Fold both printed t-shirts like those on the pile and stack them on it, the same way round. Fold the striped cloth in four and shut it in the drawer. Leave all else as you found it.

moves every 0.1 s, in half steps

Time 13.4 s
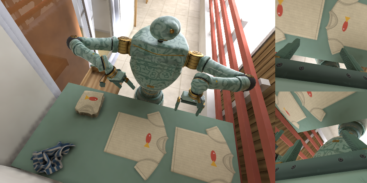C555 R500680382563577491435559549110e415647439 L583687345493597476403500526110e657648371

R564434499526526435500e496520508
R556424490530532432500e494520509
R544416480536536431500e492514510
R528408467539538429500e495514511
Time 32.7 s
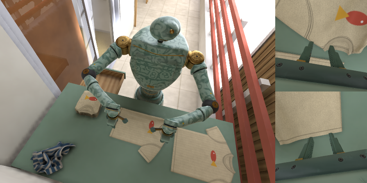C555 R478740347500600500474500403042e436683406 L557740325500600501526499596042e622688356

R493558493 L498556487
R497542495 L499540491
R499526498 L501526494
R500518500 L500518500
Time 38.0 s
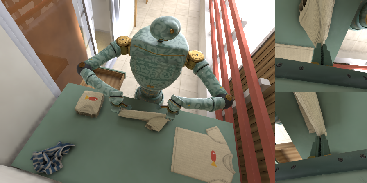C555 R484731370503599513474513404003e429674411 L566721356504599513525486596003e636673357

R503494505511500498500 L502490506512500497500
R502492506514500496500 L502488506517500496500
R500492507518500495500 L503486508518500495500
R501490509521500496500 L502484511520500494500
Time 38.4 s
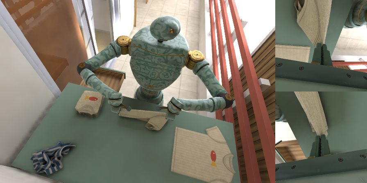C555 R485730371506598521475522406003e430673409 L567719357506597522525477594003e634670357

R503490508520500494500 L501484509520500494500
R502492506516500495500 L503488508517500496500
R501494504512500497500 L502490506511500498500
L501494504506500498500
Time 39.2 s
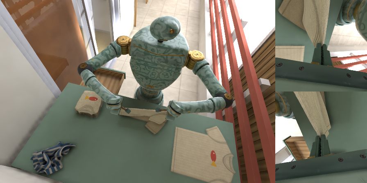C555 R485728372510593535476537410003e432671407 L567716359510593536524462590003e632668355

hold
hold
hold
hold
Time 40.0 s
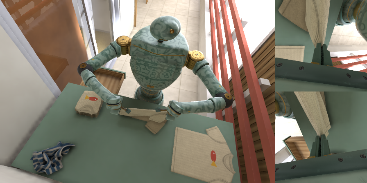C555 R485728372510593535476537410003e432671407 L567716359510593536524462590003e632668355

hold
hold
R499508498 L498508494
R497518495 L496518483
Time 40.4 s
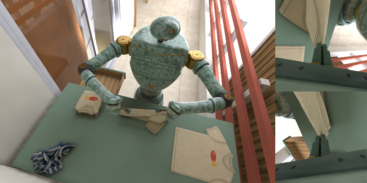C555 R485729372510593536476537410003e432672407 L567717358510593536524462590003e632668355

R496528491 L494526473
R496532486 L492530467
R496532486502500499500e511528495 L491530468
R493528483e511528495 L491532468500500500500
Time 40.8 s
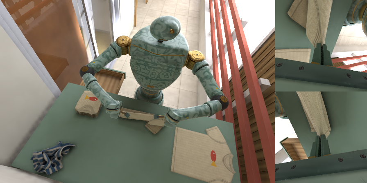C555 R484736369510593536476538411003e434677406 L565724351510593537524462589003e628672355

R495526482 L492532467502500499500
R495524482503500501500 L492532467
R494522480 L492530467502500499500
R494522480 L491532468
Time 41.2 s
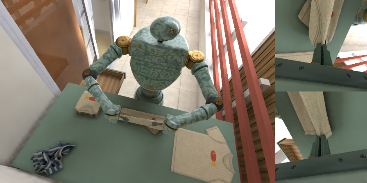C555 R482742364510592538476539411003e437681404 L563731343511592538523460589003e623677354

R493520478502500499500 L491532468
R492520477 L492532469502500499500
R492518477503500501500 L492534469503500501500
R492518474503500501500 L492536469503500501500
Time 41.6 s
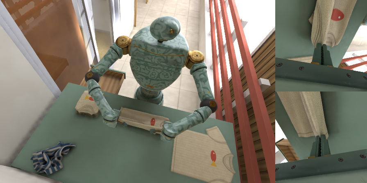C555 R481746359511591540476541412003e441683401 L561739336511591540523458588003e617681354

R491518472 L493536471
R490516471502500499500 L491536472502500499500
R489514469 L492538474
R489514469503500501500 L493536476502500499500
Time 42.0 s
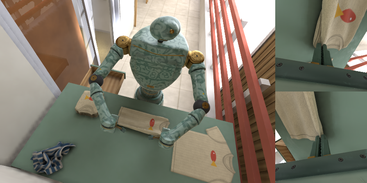C555 R478750352511590541477543413003e448685397 L559747330512590542523457587003e608686354

R493510476 L494530480
R496506483 L497520485500500500500
R497502492500500500500 L498510494
hold
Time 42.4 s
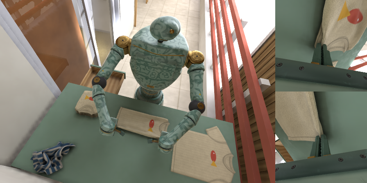C555 R478751349511590542477543413003e453686394 L559751327512590542523456587003e602688355

R498500501
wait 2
R501498502
hold
R501498502500500500521 L501498502500500500521
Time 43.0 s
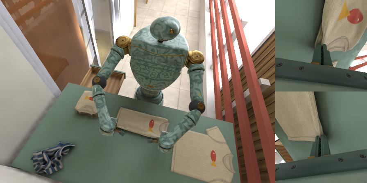C555 R477751349511590542477543413003e453686394 L559751327512590542523456587003e602688355

R501496502 L500496500
R500494500 L500492500
R500490500 L500490500
R499484498 L502484499
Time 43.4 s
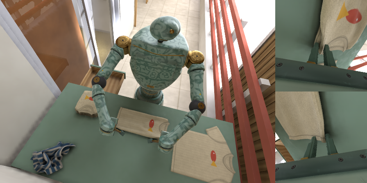C555 R478750349511590542477544413024e453685394 L559749327512590542523456587024e603687355

R498476497 L499476496
R498464497 L497464495
R499450496 L497450495
R499454496 L501454497
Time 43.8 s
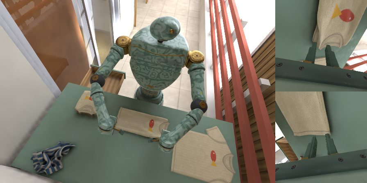C555 R477743348511590542477543413024e451681393 L558742326512590542523456587024e603683353

R500476500 L500476500
hold
hold
hold
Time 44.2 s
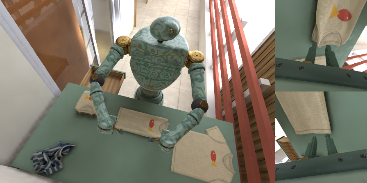C555 R477740348511590542477543413024e451679393 L558739326512590542523456587024e603681353

R504492499493494500522 L500492507493494500522
R508486497486488500500 L499486513486488500500
R510478493479482502500 L499480517481482500500e552500502
R512474492475478502500 L498476518477478501500
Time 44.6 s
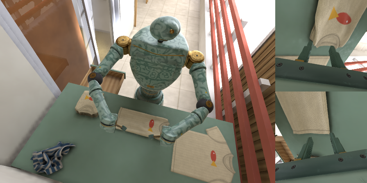C555 R478737347508594534484535408046e448678395 L558737328509593535516465592046e611681353

R513474491475476502500 L499476520475476502500
R513474491475474502500 L497474521475476502500
R516474492474476500500 L495476522475476502500
R519476492474476500500 L494476523475476502500
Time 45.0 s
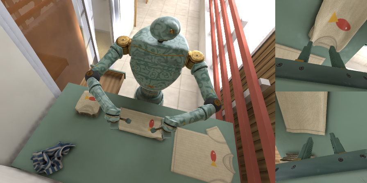C555 R482731344502599514504514401046e443678398 L557731333502599514496486599046e621679354

R522478490474476500500 L491478523475476502500
R527480490477474501500 L489482524477474501500
R528484491486472500500 L485486529484470501500
R530488495496468498500 L482486531491468501500
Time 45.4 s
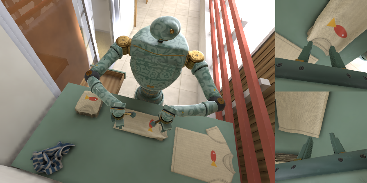C555 R487728342500600500524500403046e442679399 L554728339500600499476501597046e625675354

R531490496501466497500 L479488533497466502500
R534492497502464499500 L477492534499464503500
R537494497503464498500 L474494537499464503500
R540494495503464498500 L472494538497466502500
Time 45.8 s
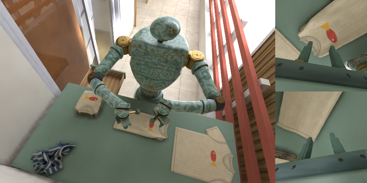C555 R495726341502600503549501413046e447679396 L549726346498600497451502587046e623672353

R540494495502466496500 L470496539497466502500
R540494495501466497500 L470496539499464503500
R540496495502464499500 L469496537499464503500
R543498496502464499500 L471496536498464504500
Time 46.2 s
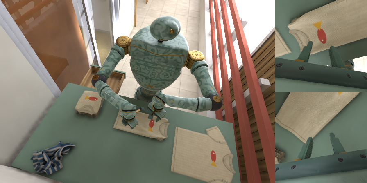C555 R503725340503600504568501427046e454680392 L543726353498600495432502573046e617668352

R543496496502466499500 L472496538498466504500
R541496497502466496500 L470496539498466504500e465490497
R540496495502466496500 L469496537497464502500e462490497
R540496495502464499500 L470496539498464501500
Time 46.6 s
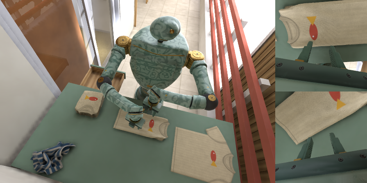C555 R513725339503600508587501450046e462680388 L536725362498600492413502550046e609666351

R540496495502464499500 L472496538499466503500
R540496495501466497500 L473496535498466504500
R532498498501474497500 L477498530498472504500
R522498497502480499500 L484496523499480503500
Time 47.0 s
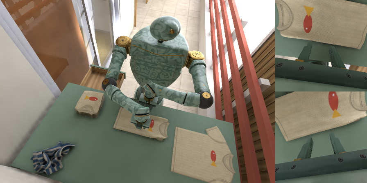C555 R520724338503600509595500469046e470681386 L531725368498599490405501530046e600661351

R512498499 L492498513500490500500
hold
hold
hold
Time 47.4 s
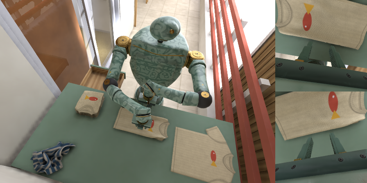C555 R521724338503599510597500474046e472680385 L530725370498599490403501526046e598660351

R500520500 L501518502
R498542501 L499540503
R499562503 L498560501
R498572501 L498572501e498560504
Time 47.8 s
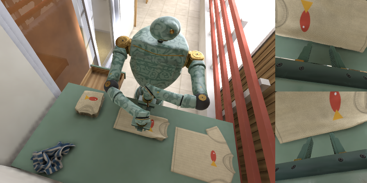C555 R521735338503599510596500474046e473686387 L530735370498599490403501526046e598666351

R499578503 L499578503e500566507
R499576503 L499574503e498560508
R499562503 L499560503
R499546503 L498544501
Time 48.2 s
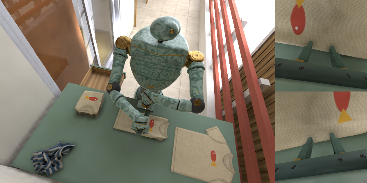C555 R521750338503599510596500474046e475695390 L529749370498599490403501526046e597679353

R499528503 L500528500
R501518502 L501520502
R500514500 L500514500
R500512500 L500510500
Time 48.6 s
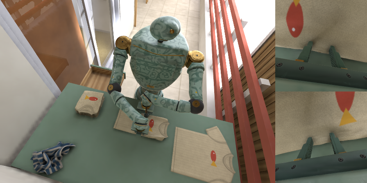C555 R521754338503599510596500474046e476698391 L529753370498599490404501526046e597682354

L501506502
L501506502
hold
hold
R498502501500500500493 L501506502500500500493
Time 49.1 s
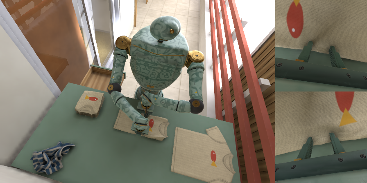C555 R521754338503599510597500474044e476698391 L529753370498599490404500526046e597682354

hold
R500502500500500500493 L501506502500500500493
hold
R500502500500500500493 L502506499499500498493
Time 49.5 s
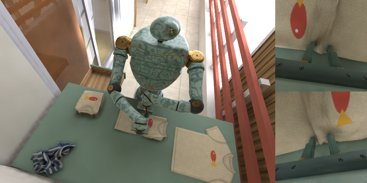C555 R521754338503600510597500474026e476698391 L529753370497599490404500526028e598683354

hold
R498502501500500500493 L502506499502498499493
hold
R500502500500500500493 L503506501500500500493
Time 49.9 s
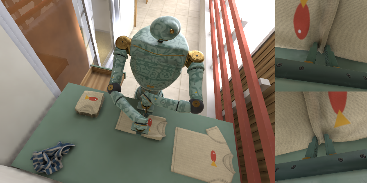C555 R521754338503600509597500474013e476698391 L529753370497599490403500526015e597682354

hold
R500502500500500500495 L502506499499500498494
hold
R498504501501500502497 L500506500500500500497
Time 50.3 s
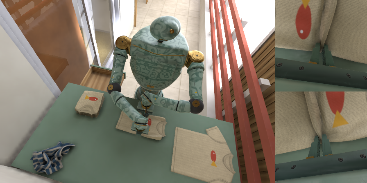C555 R521754338503600509597499474008e476698391 L529753370498599490403500526009e597682354

hold
L502506499500500500497
hold
R498504501500502500497
